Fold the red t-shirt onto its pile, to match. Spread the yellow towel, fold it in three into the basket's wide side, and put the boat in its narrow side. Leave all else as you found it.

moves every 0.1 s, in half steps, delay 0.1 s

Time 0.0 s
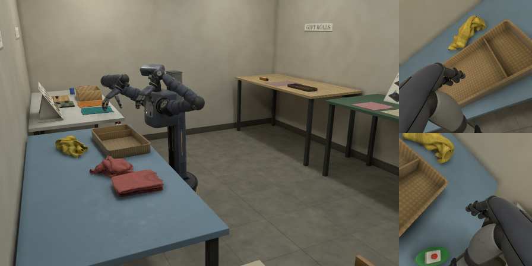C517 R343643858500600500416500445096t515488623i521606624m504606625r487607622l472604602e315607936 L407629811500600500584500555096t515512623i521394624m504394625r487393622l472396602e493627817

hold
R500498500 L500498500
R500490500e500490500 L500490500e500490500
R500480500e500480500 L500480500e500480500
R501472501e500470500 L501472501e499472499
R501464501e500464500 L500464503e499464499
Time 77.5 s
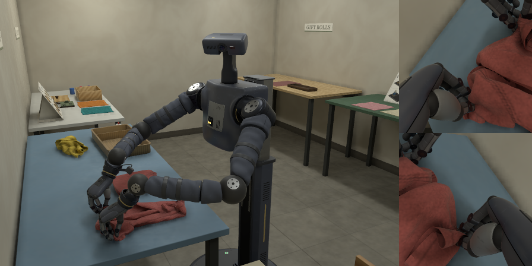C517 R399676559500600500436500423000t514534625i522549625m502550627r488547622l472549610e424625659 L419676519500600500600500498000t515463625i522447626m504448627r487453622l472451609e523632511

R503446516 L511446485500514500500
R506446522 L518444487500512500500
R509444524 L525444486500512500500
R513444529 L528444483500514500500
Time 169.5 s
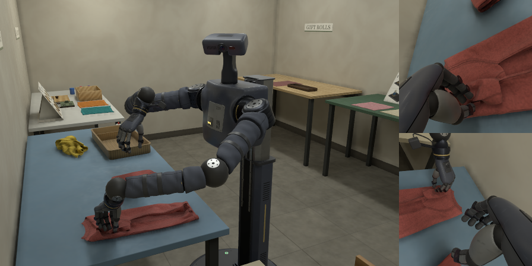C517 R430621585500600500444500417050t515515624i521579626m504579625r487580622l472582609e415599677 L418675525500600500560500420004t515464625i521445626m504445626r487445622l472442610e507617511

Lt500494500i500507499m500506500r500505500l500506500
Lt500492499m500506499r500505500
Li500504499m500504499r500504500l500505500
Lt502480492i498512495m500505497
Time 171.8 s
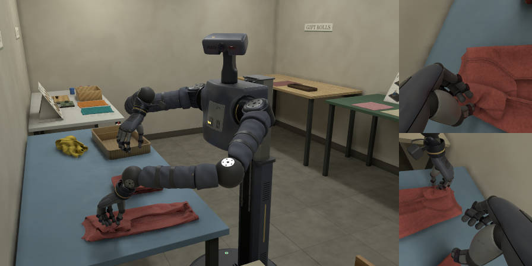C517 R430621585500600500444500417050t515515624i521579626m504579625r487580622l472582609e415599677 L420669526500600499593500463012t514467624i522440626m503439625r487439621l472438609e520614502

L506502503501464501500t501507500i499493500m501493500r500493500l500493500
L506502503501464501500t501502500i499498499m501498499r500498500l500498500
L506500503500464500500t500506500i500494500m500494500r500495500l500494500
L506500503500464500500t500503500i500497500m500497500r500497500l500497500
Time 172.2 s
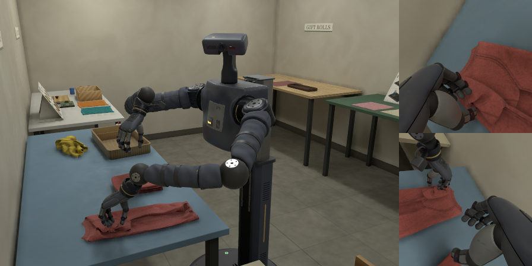C517 R430621585500600500444500417050t515515624i521579626m504579625r487580622l472582609e415599677 L422669526499600500599501489024t515473624i521434625m504434625r487433622l472431609e523615501

L507500505501462501500t500505500i500494500m500494500r500495500l500494500
L507500505501462501500e500506503
L506500503500464500500t500505500i500495500m500495500r500495500l500495500
L504502504500468500500
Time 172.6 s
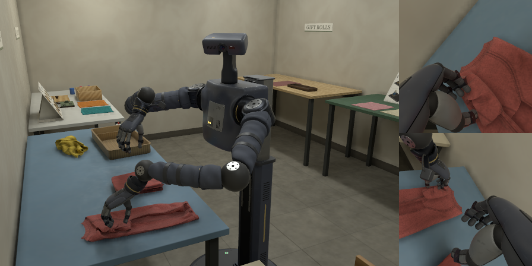C517 R430621585500600500444500417050t515515624i521579626m504579625r487580622l472582609e415599677 L423669527498600500598502517035t515478624i521428625m504428625r487428622l472425609e523617502

L503514503500480500500
L503526500
L501530499500498500500
L500530500
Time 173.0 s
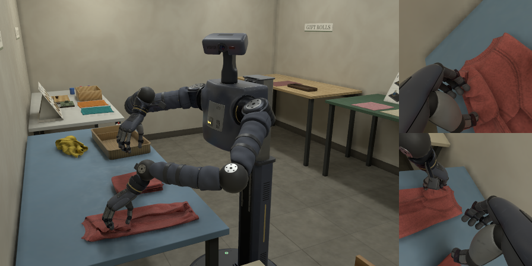C517 R430621585500600500444500417050t515515624i521579626m504579625r487580622l472582609e415599677 L424673527498600499596502529040t515481624i521426625m504425625r487425622l472423609e523620503

L500524500
L500518500
L500514500
L501514501
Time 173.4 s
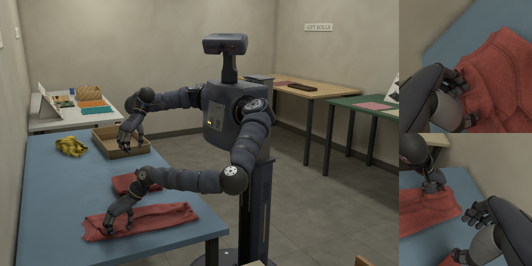C517 R430621585500600500444500417050t515515624i521579626m504579625r487580622l472582609e415599677 L423678527498600500595502530040t515481624i521426625m504425625r487425622l472423609e523622504

hold
hold
L501506499m500501500
hold
R500500500 Lt500496500i500504500m500504500r500504500l501505500
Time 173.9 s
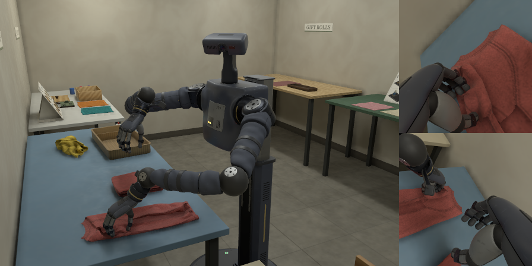C517 R430621585500600500444500417050t515515624i521579626m504579625r487580622l472582609e415599677 L423679528498600499595502530040t515481624i521426625m504426625r487425622l472423609e523622505

Lt500495500i500505500m500505500r500505500
Lr500505500l500505500
Lt500496500i500505500m500505500r500505500l500505500
Lt500497500i500505500m500505500r500505500l500505500
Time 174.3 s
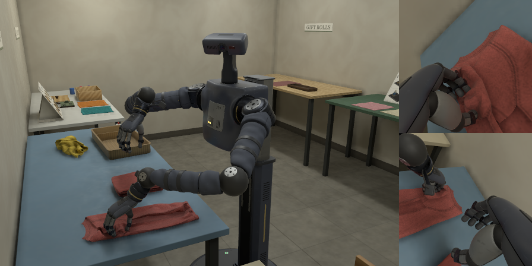C517 R430621585500600500444500417050t515515624i521579626m504579625r487580622l472582609e415599677 L423679528498600499595502530031t515476624i521430625m504430625r487430622l472429609e523622505

Lt500497500m500505500r500505500l500505500
Lt500496500i500505500m500505500r500505500l500505500
Lt500496500i500505500m500505500r500505500l500505500
Lt500496500i500505500m500505500r500505500l500505500
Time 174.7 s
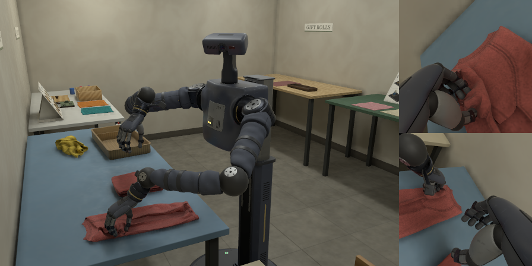C517 R430621585500600500444500417050t515515624i521579626m504579625r487580622l472582609e415599677 L423679528498600500595502530022t515473624i521435626m504436625r487437622l472435609e523622505

Lt500496500i500506500m500505500r500505500l500505500
Lt500495500i500506500m500505500r500505500l500505500
Lt500495500i500506500m500505500r500505500l500505500
Lt500495500i500507500m500506500r500506500l500505500
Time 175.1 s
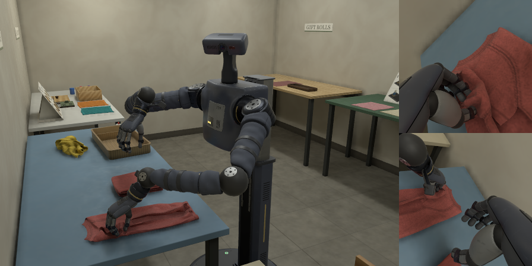C517 R430621585500600500444500417050t515515624i521579626m504579625r487580622l472582609e415599677 L423679528498600500595503530014t515469625i521439626m504441626r487443622l472441609e523622505

Lt500494500i500508500m500506500r500506500l500505500
Lt500493500i500509499m500506500r500506500l500505500
Lt500492499i500504498m500507499r500506500l500505500
Lt500495499m500507499l500505500
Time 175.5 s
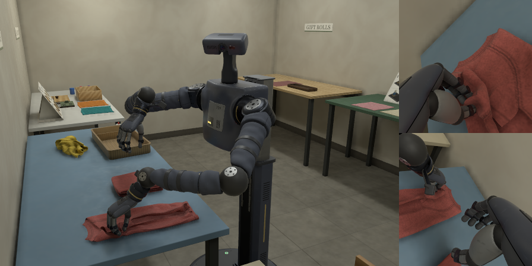C517 R430621585500600500444500417050t515515624i521579626m504579625r487580622l472582609e415599677 L423678528497600500595503530007t515467626i521444627m504446627r487450622l472447609e523622505

Lt500494499i500503499
Lt501480493i499513496m500506496
Lt503466485i498521492m501509494
Lt505457477i497526488m501512492
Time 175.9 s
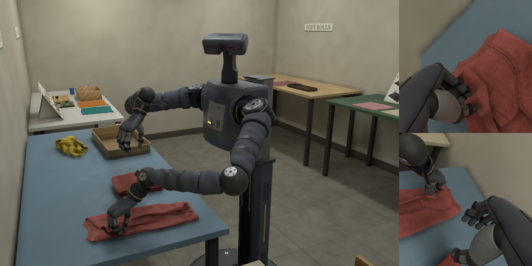C517 R430621585500600500444500417050t515515624i521579626m504579625r487580622l472582609e415599677 L423678528498600500595502530003t516464625i522445626m503447626r487452622l472451609e523622505

hold
hold
Lm503511494
hold
